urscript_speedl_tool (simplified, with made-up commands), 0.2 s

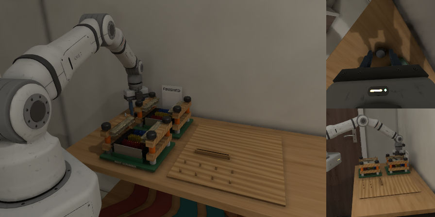R -140 466 1109, 0 100 1, 88 0 48, 48. Camera 491, -1 38 93, 100 2 0

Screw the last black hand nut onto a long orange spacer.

speedl(in_tool([-0.001, 0.001, 0.032, 0.00, 0.00, 0.00]), a=5)
rq_move(144)
